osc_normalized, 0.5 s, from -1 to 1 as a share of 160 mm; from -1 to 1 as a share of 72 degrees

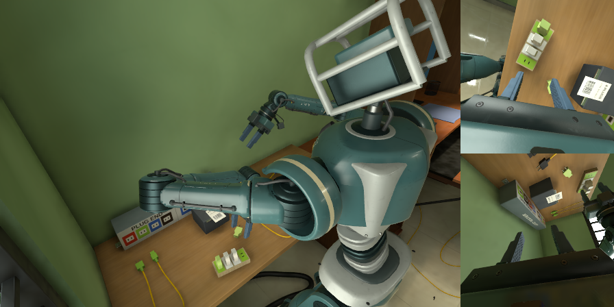R 485 10 301, 14 69 -71, -98 19 -1, 54. L 285 210 112, 0 24 -97, 100 9 2, 54. Base. Camera -216 539 814, 71 -45 -54, -58 -81 -9

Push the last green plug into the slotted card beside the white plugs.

[0.000, 0.000, 0.000, 0.000, 0.000, 0.000, 0.02, 0.213, -0.112, -0.027, -0.397, -0.087, 0.180, 0.02, 0.000, 0.000, 0.000]
